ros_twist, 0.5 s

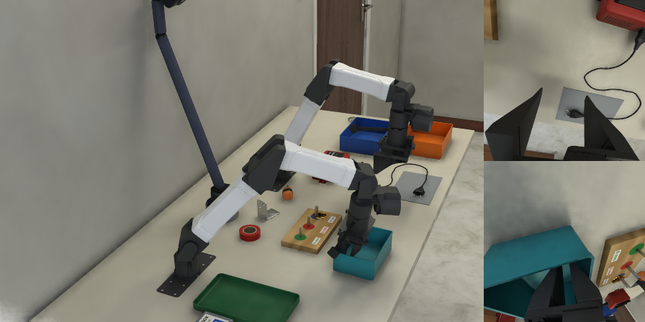R 429 -88 19, -19 28 -94, -98 -3 19, 13. L 398 295 111, -6 -1 -100, -3 100 -1, 75. Camera 860 -1421 975, -44 79 -43, 89 46 -5

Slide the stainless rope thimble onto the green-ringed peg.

right_twist: {linear: {x: -0.003, y: -0.015, z: 0.000}, angular: {x: 0.00, y: 0.01, z: 0.00}}
right_gripper: {position: 0.013}
left_twist: {linear: {x: 0.000, y: 0.000, z: 0.000}, angular: {x: 0.00, y: 0.00, z: 0.00}}
left_gripper: {position: 0.075}
